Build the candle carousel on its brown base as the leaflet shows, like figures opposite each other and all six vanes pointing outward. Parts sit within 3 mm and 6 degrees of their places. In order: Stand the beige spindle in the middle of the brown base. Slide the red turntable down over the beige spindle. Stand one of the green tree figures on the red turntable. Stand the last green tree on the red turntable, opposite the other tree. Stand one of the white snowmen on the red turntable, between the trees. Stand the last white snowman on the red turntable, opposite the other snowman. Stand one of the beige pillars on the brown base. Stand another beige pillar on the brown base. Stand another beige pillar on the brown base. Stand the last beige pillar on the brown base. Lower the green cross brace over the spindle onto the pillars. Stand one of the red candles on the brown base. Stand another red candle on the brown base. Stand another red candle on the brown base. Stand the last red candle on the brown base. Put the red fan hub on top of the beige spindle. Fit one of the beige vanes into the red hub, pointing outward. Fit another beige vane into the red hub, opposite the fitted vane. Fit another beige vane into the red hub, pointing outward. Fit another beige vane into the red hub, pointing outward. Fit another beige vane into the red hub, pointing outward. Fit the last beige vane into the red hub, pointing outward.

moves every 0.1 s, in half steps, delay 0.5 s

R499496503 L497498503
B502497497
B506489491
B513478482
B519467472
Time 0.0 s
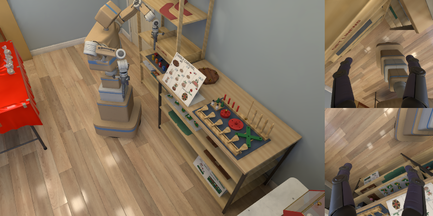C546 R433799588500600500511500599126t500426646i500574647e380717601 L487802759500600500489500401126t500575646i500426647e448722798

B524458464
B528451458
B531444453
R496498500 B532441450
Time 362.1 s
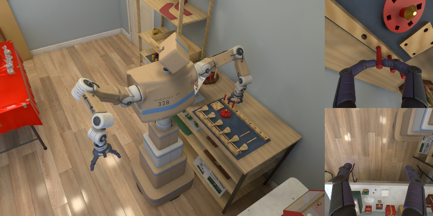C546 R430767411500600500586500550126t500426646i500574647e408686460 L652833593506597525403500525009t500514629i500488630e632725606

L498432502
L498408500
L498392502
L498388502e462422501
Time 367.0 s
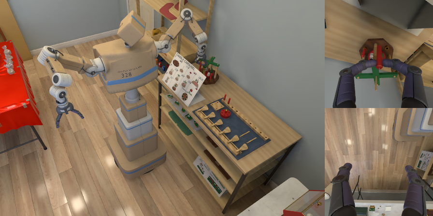C546 R365767480500600500586500551126t500426646i500574647e343686529 L588799674515597521421499561009t500514629i500488630e545695685

L503570534500534500500
L501574522502520500500
L500566510502510498500
L498548504500506498500
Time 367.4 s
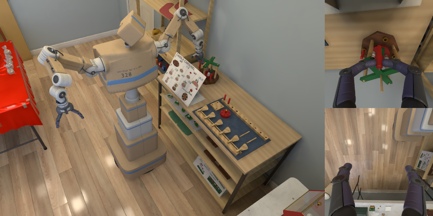C546 R365768480500600500586500551126t500426646i500574647e343686529 L589803687523597513455499589009t500514629i500488630e536696692

L498530502
L498514502
L498506502
L498502500
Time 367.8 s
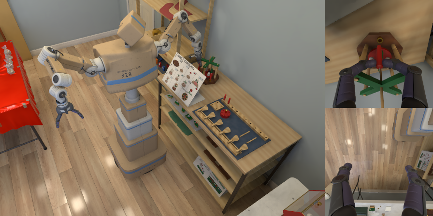C546 R365767480500600500586500551126t500426646i500574647e343686529 L590817695525597507479499598009t500514629i500488630e538705696

hold
hold
hold
hold
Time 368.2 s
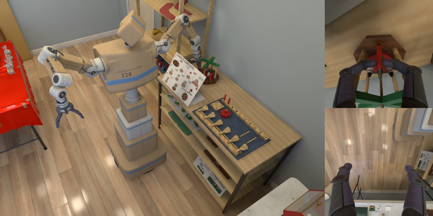C546 R365767480500600500586500551126t500426646i500574647e343686529 L590824695526596506481499598009t500514629i500488630e541710697

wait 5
L498496502
hold
Lt500495498i500510495
hold
hold
hold
hold
